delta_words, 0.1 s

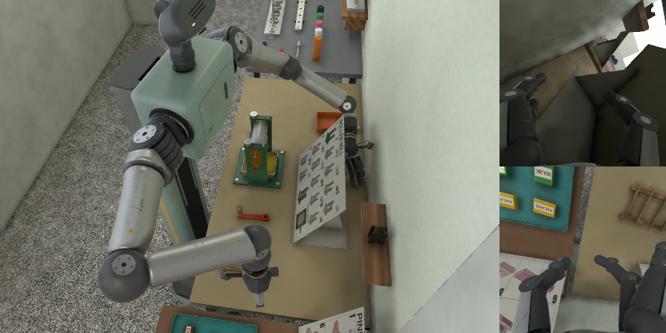R -26 1079 398, 0 100 0, -11 0 99, 36, tips 0 -28 145, 23 102 129, 0 26 147, -23 102 129. L 329 1179 870, -10 25 -96, -60 -79 -15, 119, tips 0 44 143, 23 -62 147, 0 -93 136, -23 -80 144. Base. Camera 1277, -4 78 62, 100 5 0

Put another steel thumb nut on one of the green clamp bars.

R right 0t500500499i500500500m500500499r500500500 L down 5 close 1t500500500m500500500r500500500 B500500500
